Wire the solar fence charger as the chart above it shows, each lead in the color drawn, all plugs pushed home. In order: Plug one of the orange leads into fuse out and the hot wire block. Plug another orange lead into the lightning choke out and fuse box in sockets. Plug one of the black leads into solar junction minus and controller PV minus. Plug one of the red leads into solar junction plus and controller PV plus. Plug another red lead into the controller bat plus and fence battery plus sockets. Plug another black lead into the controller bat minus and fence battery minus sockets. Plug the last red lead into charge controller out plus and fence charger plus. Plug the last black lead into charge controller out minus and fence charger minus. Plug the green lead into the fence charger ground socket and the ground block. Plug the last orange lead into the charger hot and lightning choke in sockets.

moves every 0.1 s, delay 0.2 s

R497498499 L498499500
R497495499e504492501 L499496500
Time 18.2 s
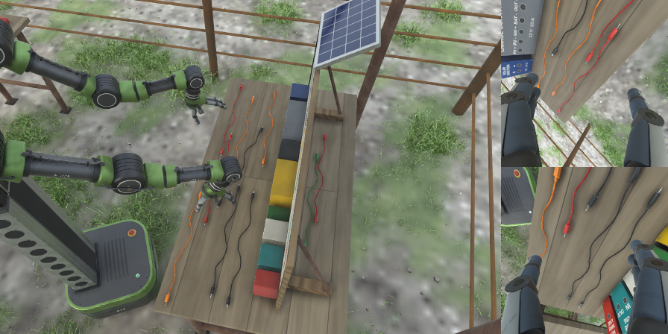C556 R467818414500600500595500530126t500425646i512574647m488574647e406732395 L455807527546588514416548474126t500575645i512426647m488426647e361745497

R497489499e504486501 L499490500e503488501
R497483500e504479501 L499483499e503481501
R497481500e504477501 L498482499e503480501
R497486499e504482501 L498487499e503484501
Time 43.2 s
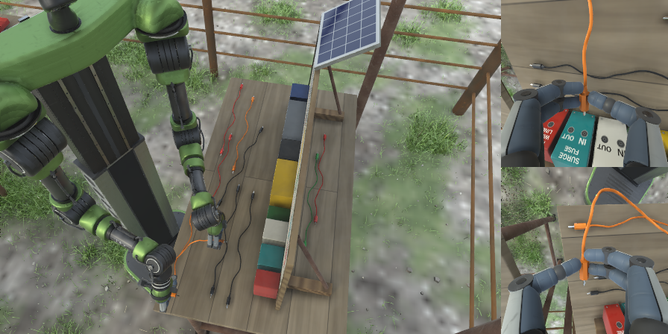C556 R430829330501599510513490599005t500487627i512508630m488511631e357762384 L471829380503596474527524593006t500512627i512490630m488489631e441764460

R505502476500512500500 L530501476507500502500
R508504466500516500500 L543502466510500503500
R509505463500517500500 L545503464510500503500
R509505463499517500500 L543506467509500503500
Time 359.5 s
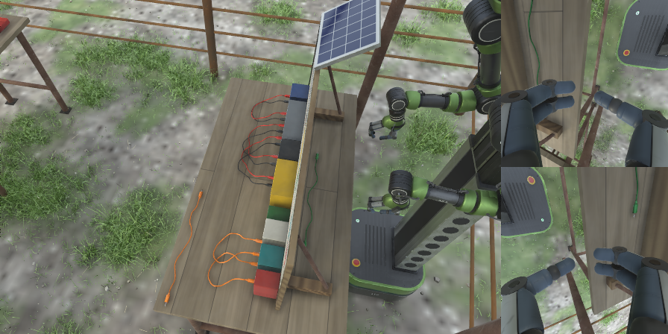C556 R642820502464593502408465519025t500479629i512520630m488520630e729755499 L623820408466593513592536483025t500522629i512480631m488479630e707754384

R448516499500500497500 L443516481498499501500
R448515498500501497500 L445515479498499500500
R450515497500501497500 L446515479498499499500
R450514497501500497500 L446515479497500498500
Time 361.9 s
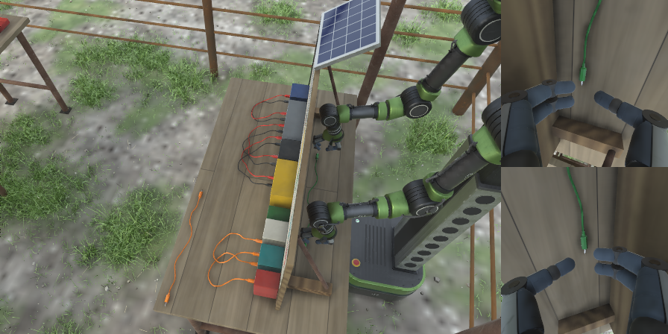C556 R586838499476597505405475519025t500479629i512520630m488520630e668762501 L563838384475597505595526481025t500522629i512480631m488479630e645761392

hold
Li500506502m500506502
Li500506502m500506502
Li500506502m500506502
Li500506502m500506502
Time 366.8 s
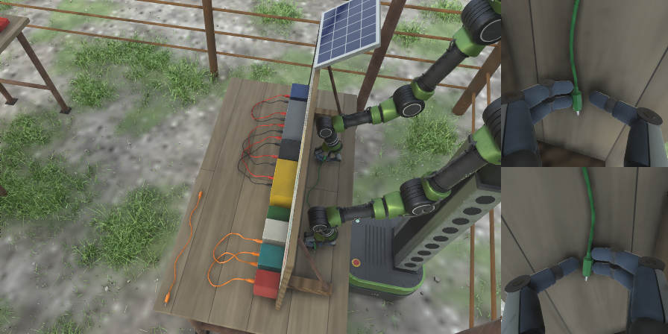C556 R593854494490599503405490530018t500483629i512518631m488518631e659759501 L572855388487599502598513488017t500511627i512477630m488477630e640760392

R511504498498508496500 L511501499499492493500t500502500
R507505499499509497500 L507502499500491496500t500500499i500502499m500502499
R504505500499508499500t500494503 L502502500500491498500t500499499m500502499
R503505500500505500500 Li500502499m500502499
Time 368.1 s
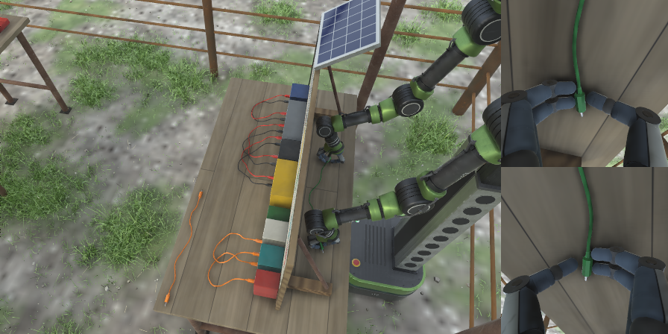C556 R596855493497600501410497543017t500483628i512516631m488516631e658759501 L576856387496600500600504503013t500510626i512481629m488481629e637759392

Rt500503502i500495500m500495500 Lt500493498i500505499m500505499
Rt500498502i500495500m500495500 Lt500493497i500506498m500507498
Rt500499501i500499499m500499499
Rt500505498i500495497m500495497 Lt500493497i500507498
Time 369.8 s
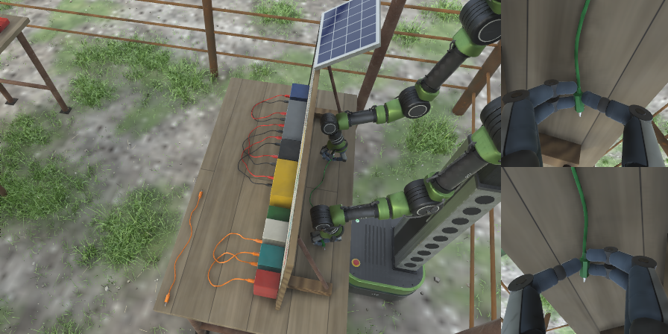C556 R600844491489599501410490543006t500488627i512510630m488511630e671762501 L581844389483599499599517503006t500505626i512482630m488481630e653763393

R547471509502494511500 L549471519502506510500
R552474513502493511500 L552474522502508508500
R553475514502492510500 L554474522503508508500
R553475514503492508500 L555474522503508505500
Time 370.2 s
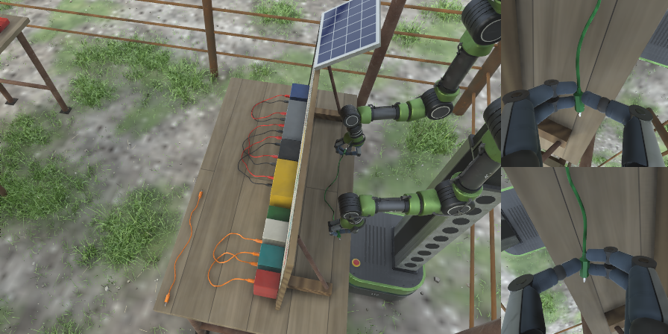C556 R614835493477597501409479537006t500488627i512510630m488511630e696764502 L595835395472596502596528497006t500505626i512482630m488481630e679763393

R553474514503492506500 L555474521503508503500
R553474514503492504500 L554474521502508501500
R551475513503493503500 L552475520502507500500
R543479511503494502500 L544479517502506499500
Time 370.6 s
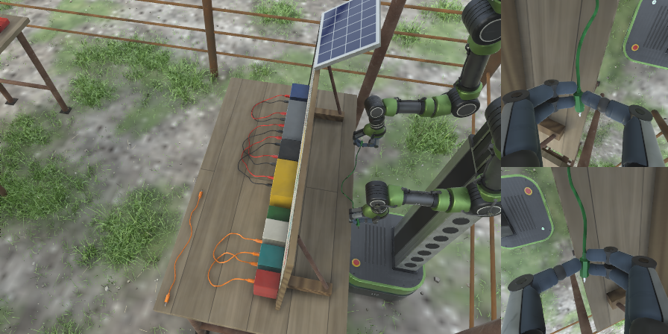C556 R635825499469595501408469526006t500488627i512510630m488511630e719759501 L616824405468594508594533488006t500505626i512482630m488481630e700758388

R533484508502495501500 L534484513502505499500
R520490506502497501500 L521491509
R511495503 L510495505
L503498502500501500500
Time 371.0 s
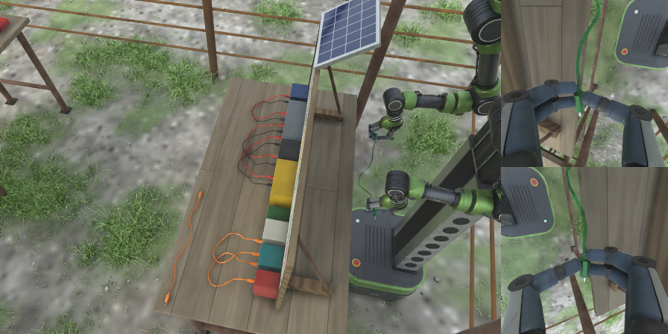C556 R645819502467594501408467520006t500488627i512510630m488511630e732753498 L627819409469594511593533483006t500505626i512482630m488481630e709753380

hold
hold
hold
hold
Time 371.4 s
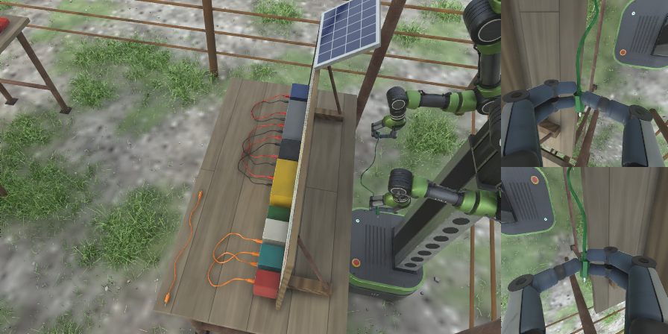C556 R646819503466594502408467520006t500488627i512510630m488511630e734752498 L628819410469594511593533483006t500505626i512482630m488481630e710752379

hold
hold
R499500500 L499501500
hold
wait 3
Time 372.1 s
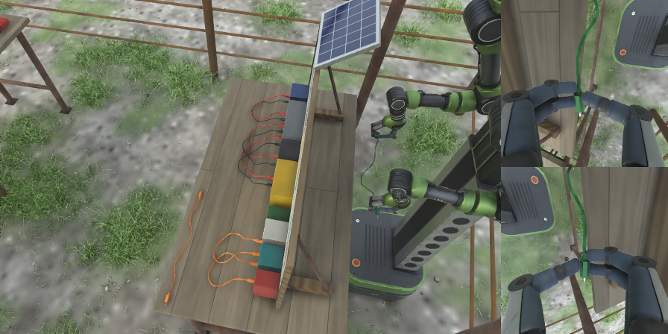C556 R646819503466594502408467520006t500488627i512510630m488511630e734752498 L627819410469594511593533483006t500505626i512482630m488481630e710752379

R487507496499503499500 L482510493500496499500
R474514493498506498500 L464519486500492499500
R464518491498507497500 L450526481500489499500
R461519491498508497500 L446528479499488499500
R461519490498508498500 L445528479499488498500
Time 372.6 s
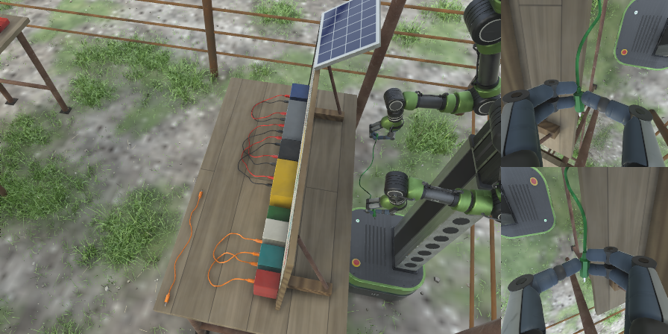C556 R641822501468595502408468524006t500488627i512510630m488511630e726756500 L621823406469595510594532488006t500505626i512482630m488481630e703756387

R461519489497509498500 L446528479499488497500
R463519489497509497500 L447527479499488494500
R463518489497509496500 L447527478498487491500
R463518490498508494500 L447527479498488489500
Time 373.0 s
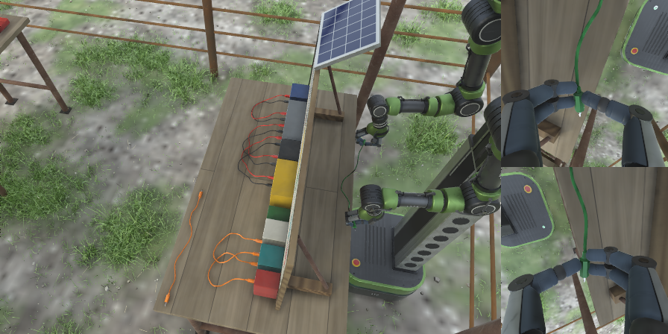C556 R627829497471596503410472534006t500488627i512510630m488511630e711761502 L601833399471596505596529502006t500505626i512482630m488481630e683762393

R462518490498508492500 L448527480498488489500
R461519490498508491500 L458526484498491489500
R462518490498508490500 L471525488499493490500
R463518490498508490500 L486523494499497492500
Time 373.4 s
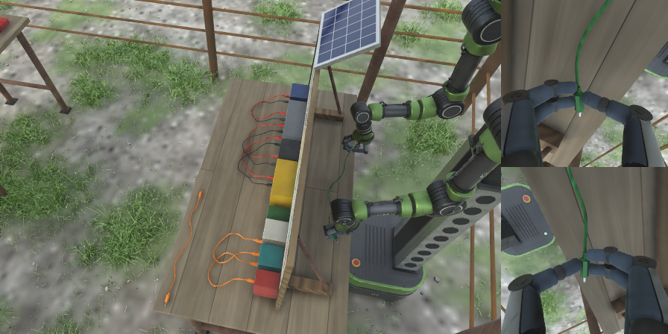C556 R614836493479598503412480544006t500488627i512510630m488511630e693764502 L583843391483599500597517515006t500504626i512482630m488481630e656763393

R465517490498508490500 L495520497500498494500
R471514492498507492500 L500516499500500495500
R478510495499505494500 L501512500500500496500
R488506497499503497500 L501507500
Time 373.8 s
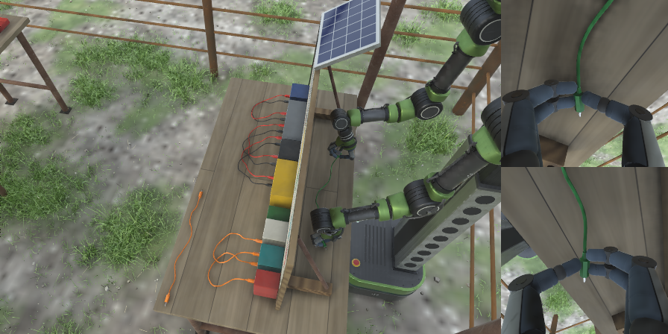C556 R600843489493600503416493554006t500488627i512510630m488511630e672762501 L578852388494600499598506520006t500504626i512482630m488481630e643761392

R494502498
hold
R500499500
hold
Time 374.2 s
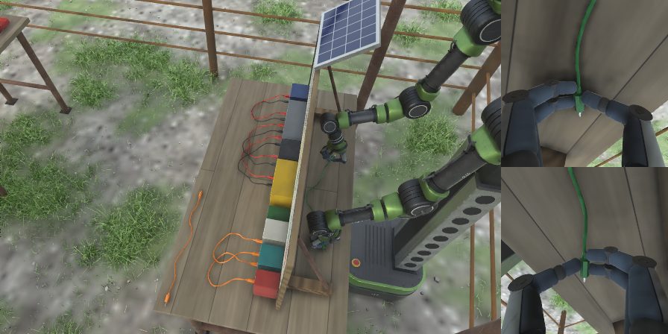C556 R596845488497600502417496556006t500488627i512510630m488511630e666761501 L578855388496600499598504519006t500504626i512482630m488481630e640760391

L501500501
hold
hold
L501499500
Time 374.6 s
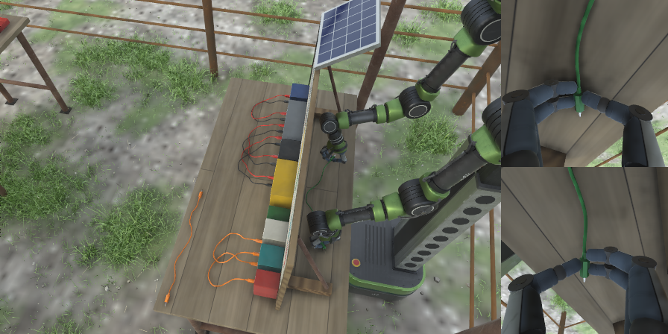C556 R596845488496600502417496556006t500488627i512510630m488511630e666761501 L578855388496600499598504519006t500504626i512482630m488481630e640760391

L502498500
R502499501
hold
hold
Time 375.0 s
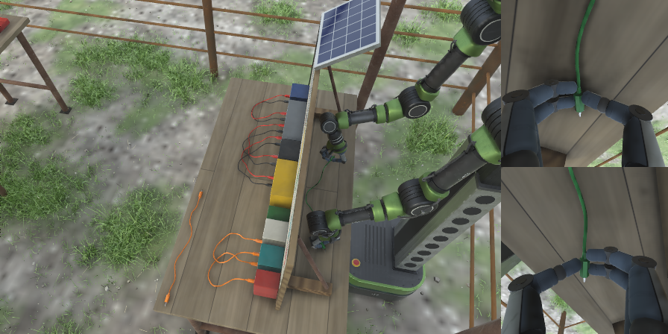C556 R596845488496600502417496556006t500488627i512510630m488511630e666761501 L578854388496600499598504519006t500504626i512482630m488481630e640760391

L501499500
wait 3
Lt500494497
Lt500503500i500503499m500504498
Lt500513503i500499501m500500499
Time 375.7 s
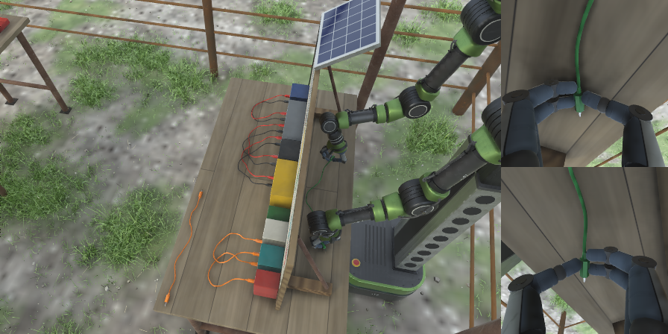C556 R596845488496600502417496556006t500488627i512510630m488511630e666761501 L578854388496600499598504519006t500504626i512482630m488481630e641760391

Lt500514503i500498501m500499500
Lt500515503i500497501m500498501
Lt500508501
Lt500503500
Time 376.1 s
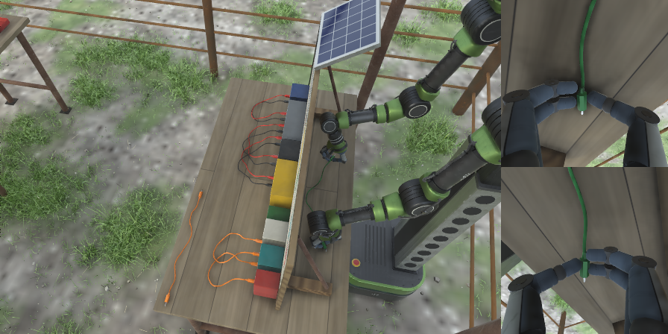C556 R596845488496600502417496556006t500488627i512510630m488511630e666761501 L578854388496600499598504519020t500518629i512481630m488481630e641760391

hold
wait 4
L501494500500500502500
L502484500500500505500
L504473498499500509500
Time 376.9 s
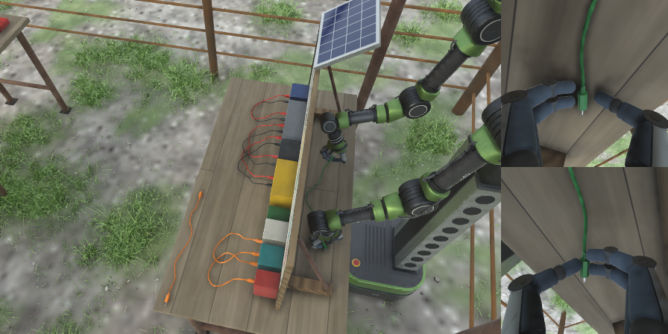C556 R596845488496600502417496556006t500488627i512510630m488511630e666761501 L578853388495600499598505519024t500522629i512480631m488480631e641760391

L506466495499500512500
L508467493499500513500
L508471492499500511500
L506479494499500508500
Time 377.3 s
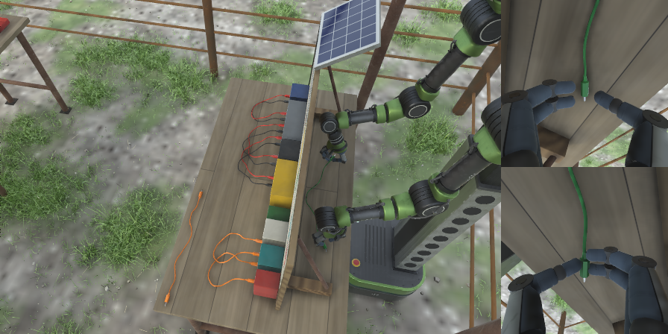C556 R597845488496600502417496556006t500488627i512510630m488511630e666761501 L579843387481598498596519519024t500522629i512480631m488480631e654763392

L503488496500500505500
L502495498
L501498499500500501500
hold
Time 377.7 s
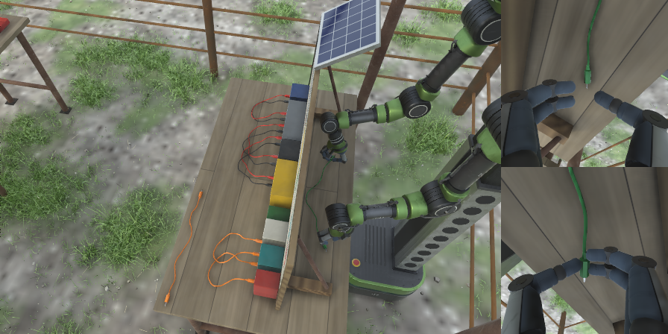C556 R596845488496600502417496556006t500488627i512510630m488511630e666761501 L580838385476597498595524519024t500522629i512480631m488480631e661764393

hold
hold
hold
L498512503501497494500
L494525506501494487500
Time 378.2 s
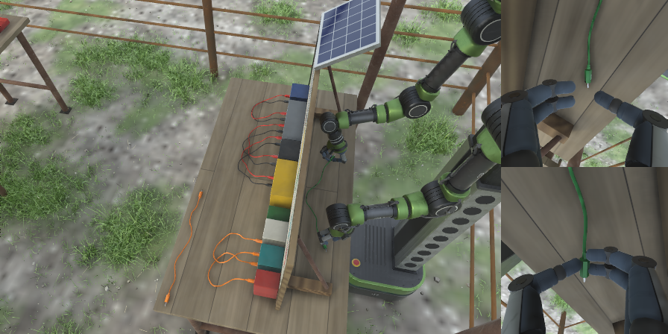C556 R596845488496600502417496556006t500488627i512510630m488511630e666761501 L580838385476597497595524519024t500522629i512480631m488480631e661764393

L492534508502493484500
L493533508502494485500
L496527505501496490500
L500520503
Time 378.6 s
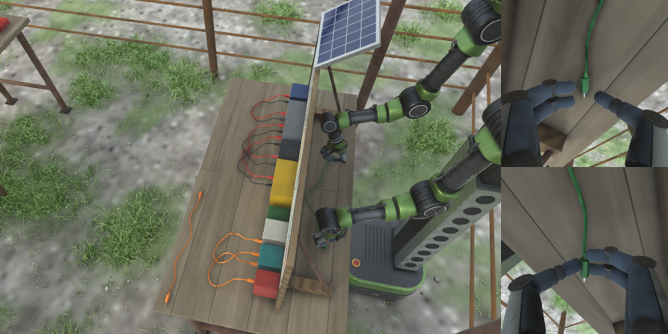C556 R596845488496600502417496556006t500488627i512510630m488511630e666761501 L578849387492600498596509526024t500522629i512480631m488480631e647762391

L502514501500499498500
L503510501
R502499500 L501506500
Lt500500501
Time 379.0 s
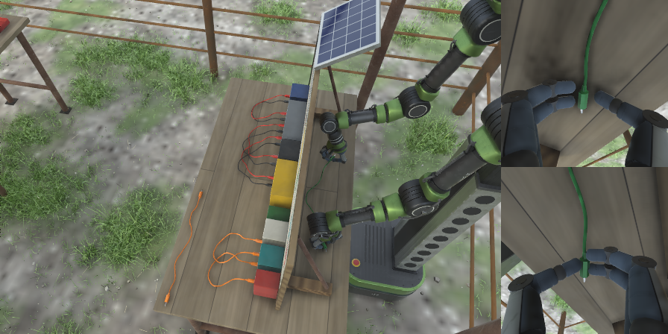C556 R597845488496600502417496556006t500488627i512510630m488511630e666761501 L578855388497600499596503528024t500521629i512480631m488480631e640760391

hold
hold
Lt500497502i500505500m500505500
hold
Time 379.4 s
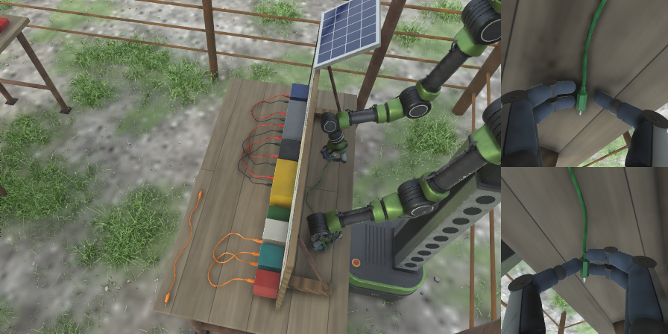C556 R597845488496600502417496556006t500488627i512510630m488511630e666761501 L578855388497600499596503528023t500520628i512480631m488480631e639760391

Li500505500m500505500
Lt500497502i500505500m500505500
Lt500497502i500505500m500505500
Lt500497502i500505500m500505500
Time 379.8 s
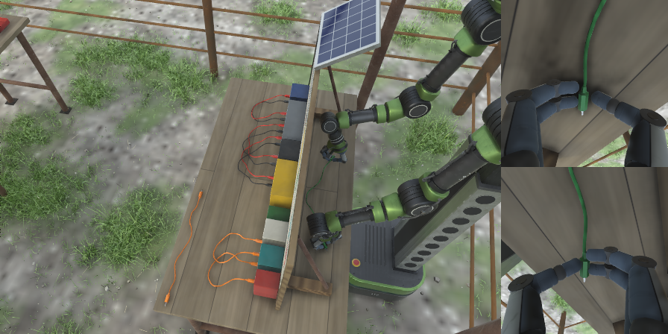C556 R597845488496600502417496556006t500488627i512510630m488511630e666761501 L578855388497600499596503528014t500517628i512485631m488486631e639760391

Lt500497502i500505500m500505500
Lt500502502i500505500m500500499
Lt500499500i500502499m500503498
Lt500494497i500505496m500507496
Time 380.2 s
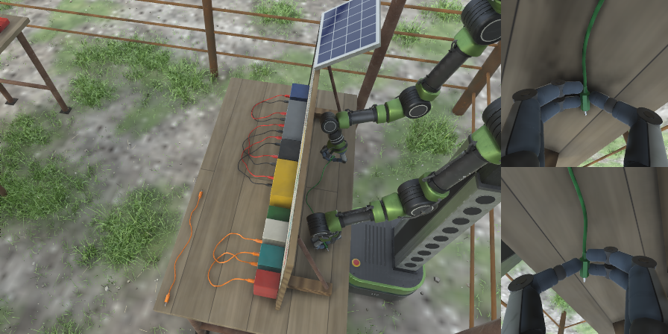C556 R597845488496600502417496556006t500488627i512510630m488511630e666761501 L578855388497600499596503528008t500515629i512490631m488489631e639760391

Lt500489495i500508495m500510495
Lt500489494i500509495m500510495
hold
hold
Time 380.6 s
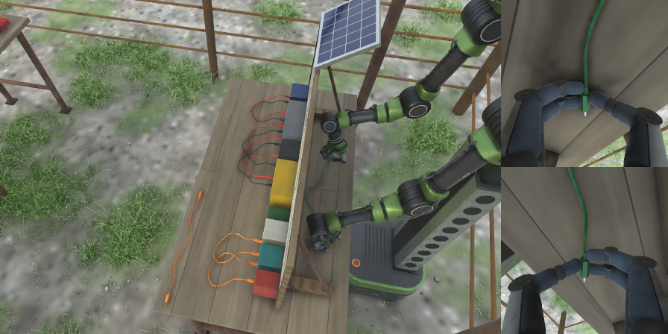C556 R597845488496600502417496556006t500488627i512510630m488511630e666761501 L578855388497600499596503528005t500513627i512491630m488490630e639760391

hold
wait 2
R513493503501498503500 L501494500500500501500
R525487506501495506500 L502486500500500502500
R537483509502493509500 L508476502500500506500
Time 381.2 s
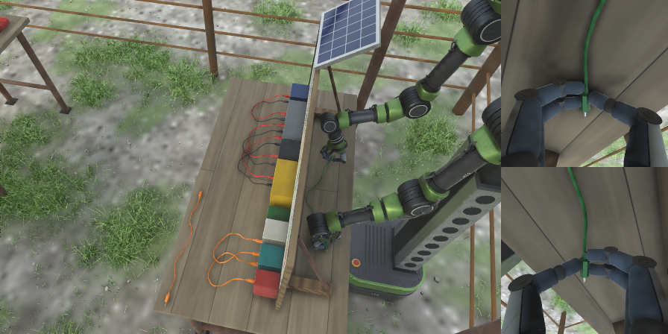C556 R597845488496600502417496556006t500488627i512510630m488511630e668762501 L578855388497600499596504528005t500513627i512491630m488490630e640760391

R540481510502492510500 L516469505500501511500
R541480510502492510500 L526465509500502514500
R541480510501491510500 L533465512500505514500
R540481510502491510500 L541467515500509511500
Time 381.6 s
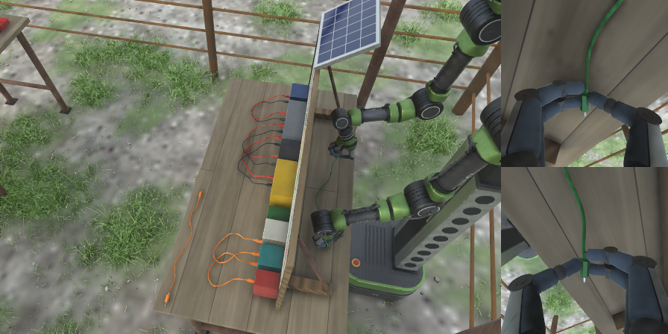C556 R608839491485599503414486549006t500488627i512510630m488511630e688764502 L580847389489599498595511528005t500513627i512491630m488490631e655763392

R539481510502491509500 L546471518501513508500
R538481510502492507500 L550473520501515506500
R538481510502492505500 L552474520501516504500
R538481510502492503500 L553474520500516504500
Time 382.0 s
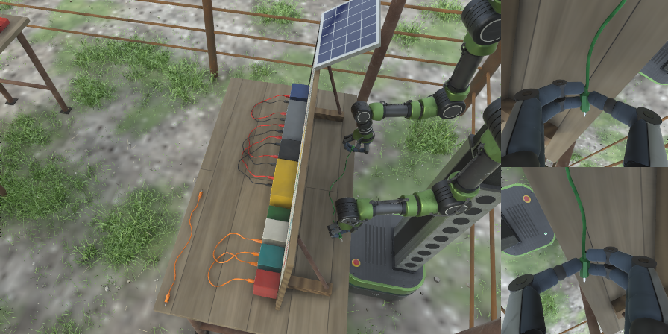C556 R621832495474596502411475539006t500488627i512510630m488511630e708762502 L594836395476597501596524517005t500513627i512491630m488490631e678763394

R539481510503491502500 L553474521500516504500
R539481510503491502500 L553474521501516504500
R538481510503492502500 L551475520501515504500
R532484508502493502500 L543479516501513503500
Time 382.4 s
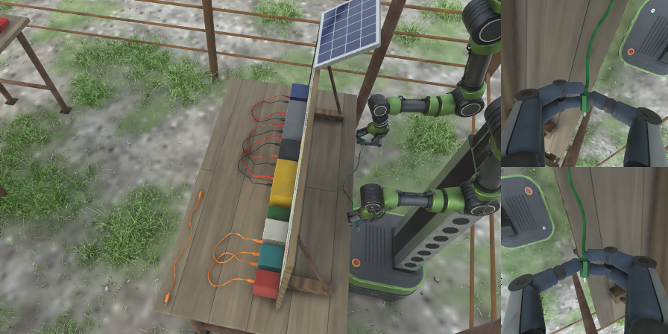C556 R634825499469595502409470529006t500488627i512510630m488511630e723757500 L612827403471596506596529499005t500513627i512491630m488490631e698758389

R524487506502495502500 L533484512500510502500
R514492503501497501500 L520490508501506501500
R507496502 L510495505
L503498502501502500500
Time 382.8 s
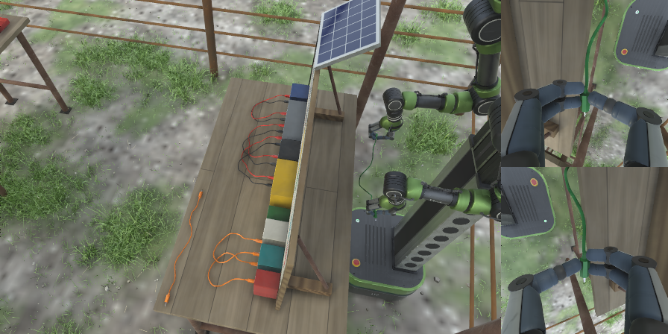C556 R646819502466594501408467520006t500488627i512510630m488511630e733752498 L627819409469594511593533484005t500513627i512491630m488490631e709753380

L501499501500501500500
hold
hold
hold
